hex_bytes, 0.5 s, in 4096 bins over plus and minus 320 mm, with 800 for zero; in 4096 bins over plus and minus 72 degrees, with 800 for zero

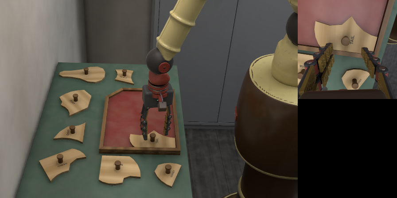R 56 933 1088, 0 100 1, 98 0 20, 60. Base. Camera 1017, 2 59 81, 100 -4 0

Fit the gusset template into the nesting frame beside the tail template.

53F8588068087F18028BA800800800
